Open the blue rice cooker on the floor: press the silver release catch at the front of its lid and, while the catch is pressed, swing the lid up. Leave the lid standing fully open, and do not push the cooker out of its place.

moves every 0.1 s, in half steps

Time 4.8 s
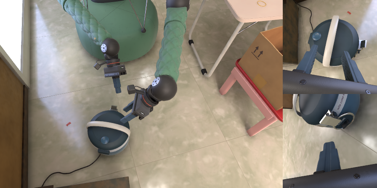C559 R485709376520563425430563534000e395652512 L493684334436575486512528595049e553644465

R500534500e501540498 L499534502e499538498
R500528500e499540498 L500526500e501538498
R500514500e499530498 L500514500e501528496
Re499514498
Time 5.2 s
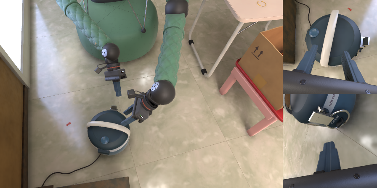C559 R485715376520563425430563534000e394660512 L493690334436575486512528595049e553652465

hold
hold
hold
hold
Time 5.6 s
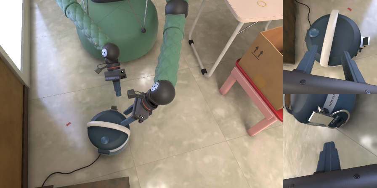C559 R485715376520563425430563534000e394660512 L493690334436575486512528595049e553652465

R497508487 L490508497
R493518471 L477518494
R489526456 L465530492500498500500
R489528451 L461536491
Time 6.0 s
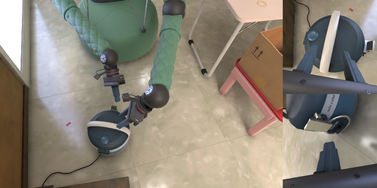C559 R483719370520563425430563534000e394661507 L489694332436575486512528595049e549652463

R489524456 L457540490
R491520466 L460538489
R494510478 L472530495
R497506482 L480518497498500499460
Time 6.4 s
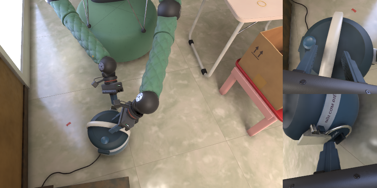C559 R481724362520563425430563534000e394662500 L480703331436575486512528595049e543651461

R497504487 L492508500498500499460
R499504489 L498500499500500500460
R498502491 L500498500500500500467
R498498491
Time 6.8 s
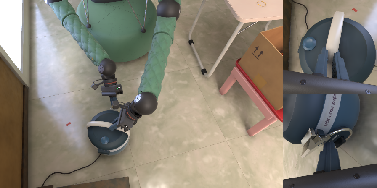C559 R481725360520563425430563534000e394662497 L479704330436575485512529595010e542651460

hold
hold
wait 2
L499492502506498500500
L498488499513498499500
